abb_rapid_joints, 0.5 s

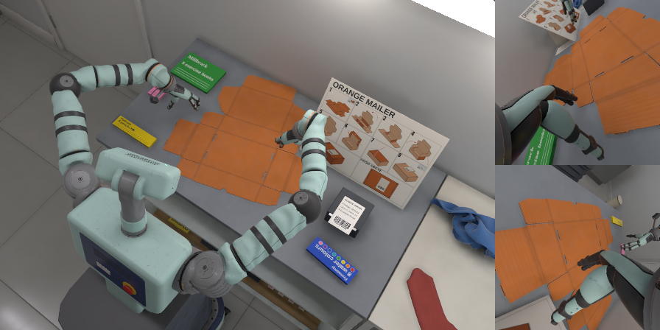R joints 110 50 -96 61 -72 80 56, 659 -158 938, 43 -11 -90, -45 83 -31, 81, tips 13 -10 103, 18 89 104, 3 90 105. L joints 109 78 -105 93 -71 49 140, 578 270 901, -7 8 -99, -63 77 10, 81, tips 13 10 103, 18 -89 104, 3 -90 105. Torso joints 166. Base. Camera -132 -491 2300, 40 27 -87, 57 -82 1
T_ROB_R: MoveAbsJ [110.1,50.1,-95.6,61.4,-71.7,79.5,55.9], vmax, fine, tool0;
T_ROB_R: g_MoveTo 80.6;
T_ROB_R: Set_thumb [12.7,-10.4,103.3];
T_ROB_R: Set_index [17.8,89.0,104.3];
T_ROB_R: Set_middle [3.4,89.6,105.3];
T_ROB_L: MoveAbsJ [109.4,78.4,-105.4,93.2,-71.3,49.4,139.7], vmax, fine, tool0;
T_ROB_L: g_MoveTo 80.6;
T_ROB_L: Set_thumb [12.7,10.5,103.3];
T_ROB_L: Set_index [17.8,-89.1,104.2];
T_ROB_L: Set_middle [3.4,-89.6,105.2];
Set_torso [166.3];
Set_base [0.0,0.0,0.0];

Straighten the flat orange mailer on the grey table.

T_ROB_R: MoveAbsJ [103.8,52.6,-95.3,55.6,-64.7,76.9,87.5], vmax, fine, tool0;
T_ROB_R: Set_thumb [12.6,-10.3,103.3];
T_ROB_L: Set_thumb [12.7,10.3,103.3];
T_ROB_L: Set_index [17.8,-89.0,104.3];
T_ROB_L: Set_middle [3.4,-89.5,105.2];
Set_base [0.1,0.3,0.0];
